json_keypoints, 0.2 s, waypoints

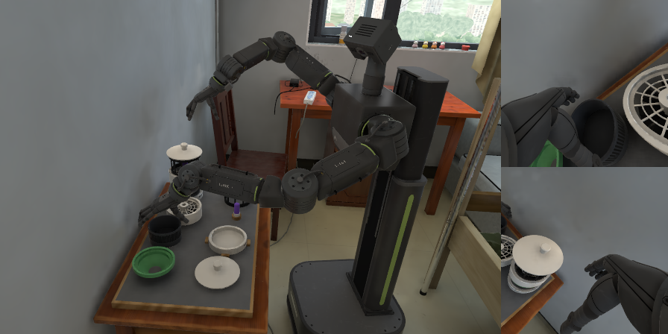R 601 -149 284, 0 0 -100, 100 0 0, 81, tips 13 -10 103, 18 89 104, 3 90 105, -11 90 102, -24 88 86. L 717 198 76, 0 0 -100, -100 8 0, 81, tips 13 26 94, 18 -104 95, 3 -105 96, -11 -106 92, -24 -100 76. Base. Camera 572 1109 742, -11 -88 -46, -99 10 3
{"right": {"points": [601.3, -149.2, 403.6, 550.6, -149.2, 283.8, 651.2, -149.2, 283.5], "thumb": [12.5, -10.4, 103.3], "index": [17.7, 89.0, 104.3], "middle": [3.3, 89.6, 105.3], "ring": [-10.5, 89.9, 102.2], "little": [-23.7, 87.8, 85.8]}, "left": {"points": [717.4, 197.8, 196.4, 667.0, 202.0, 76.5, 767.3, 193.5, 76.3], "thumb": [12.6, 25.7, 93.9], "index": [17.6, -103.8, 94.9], "middle": [3.3, -104.6, 95.8], "ring": [-10.6, -105.6, 92.3], "little": [-24.5, -100.1, 75.9]}, "base": [0.0, 0.0, 0.000]}

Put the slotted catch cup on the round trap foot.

{"right": {"points": [601.3, -148.8, 403.6, 550.6, -149.0, 283.8, 651.2, -149.0, 283.5]}, "left": {"points": [717.3, 197.9, 187.4, 666.9, 202.2, 67.6, 767.2, 193.7, 67.3], "thumb": [12.6, 15.7, 100.9], "index": [17.6, -91.8, 102.9], "middle": [3.3, -92.6, 103.8], "ring": [-10.6, -93.6, 100.3], "little": [-23.5, -89.1, 84.9]}, "base": [0.0, -0.1, 0.000]}
